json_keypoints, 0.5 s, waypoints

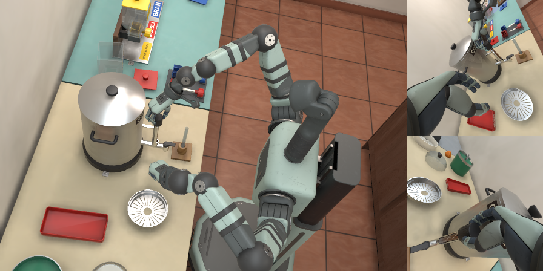R 518 -82 260, 0 0 -100, 76 65 0, 27, tips 13 19 104, 20 58 106, 6 60 105, -8 34 49. L 447 185 341, 1 0 -100, -70 71 -1, 36, tips 13 -15 105, 20 -63 105, 5 -64 105, -9 -34 56. Base. Camera 392 804 1612, -3 -54 -84, -97 -19 15
{"right": {"points": [518.4, -82.1, 379.9, 500.5, -97.3, 259.9, 535.8, -66.8, 259.8], "thumb": [13.4, 19.5, 104.2], "index": [20.0, 58.0, 105.6], "middle": [5.6, 59.6, 105.3], "ring": [-8.4, 34.2, 49.3]}, "left": {"points": [446.5, 185.2, 461.4, 427.7, 204.6, 341.2, 466.7, 164.9, 341.6], "thumb": [12.6, -15.2, 104.7], "index": [19.6, -63.2, 105.4], "middle": [5.2, -63.6, 105.2], "ring": [-8.7, -34.0, 55.5]}, "base": [0.0, 0.0, 0.000]}

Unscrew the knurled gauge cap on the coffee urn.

{"right": {"points": [520.2, -84.0, 380.6, 523.4, -98.7, 260.5, 515.7, -68.1, 260.7], "thumb": [12.5, 34.2, 100.8], "index": [18.5, 50.0, 103.6], "middle": [5.4, 52.5, 103.4], "ring": [-8.5, 35.7, 47.6]}, "left": {"points": [446.9, 185.1, 461.3, 427.9, 204.7, 341.1, 467.1, 164.7, 341.5], "thumb": [12.8, -15.5, 104.7], "index": [19.6, -63.4, 105.0], "middle": [5.2, -63.8, 105.3], "ring": [-8.7, -34.0, 54.8]}, "base": [-0.2, 0.0, 0.000]}
